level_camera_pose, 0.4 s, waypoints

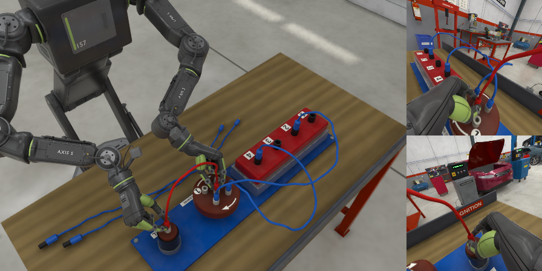R -99 869 450, 76 64 -12, -12 -5 -99, 1, tips 18 37 123, 16 60 125, 7 45 63, -10 43 55, -22 42 51. L 38 872 573, 21 68 -70, -97 4 -24, 0, tips 16 -38 123, 18 -61 126, 7 -45 63, -10 -43 56, -22 -42 51. Base. Camera 1004, 0 76 66, 100 0 0
R475717362576564488488495401001t500500500i500500500m500500500r500500500l500500500 L510718393521568430403504476000t500500500i500500500m500500500r500500500l500500500 B500500500

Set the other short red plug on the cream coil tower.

R475720363575566489489497401000t504539476i509459474 L509721393520570431403503476000t505460476i507543473l501500500
